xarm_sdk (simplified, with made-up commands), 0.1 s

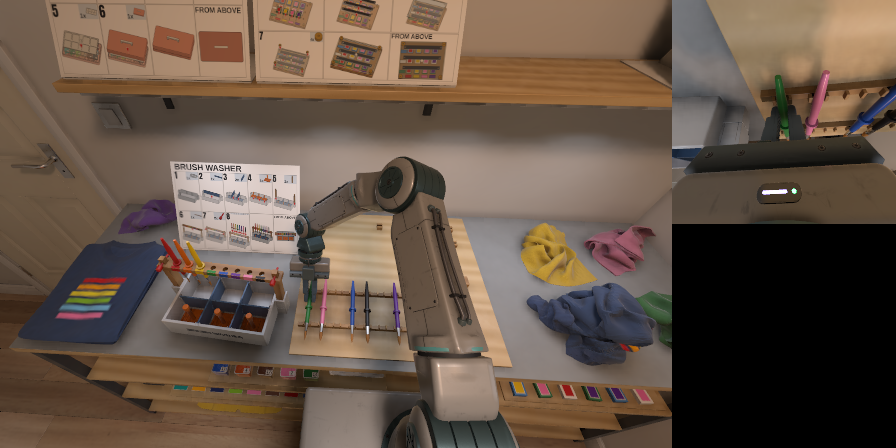R 446 251 29, -50 1 -87, -1 -100 0, 11. Base. Camera 4 154 802, 69 3 -72, 5 -100 0
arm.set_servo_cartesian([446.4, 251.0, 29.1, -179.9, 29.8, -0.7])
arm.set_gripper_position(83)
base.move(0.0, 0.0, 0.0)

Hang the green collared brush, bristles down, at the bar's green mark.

arm.set_servo_cartesian([446.5, 251.0, 36.6, -179.9, 29.7, -0.7])
arm.set_gripper_position(0)
base.move(0.1, 0.1, 0.0)
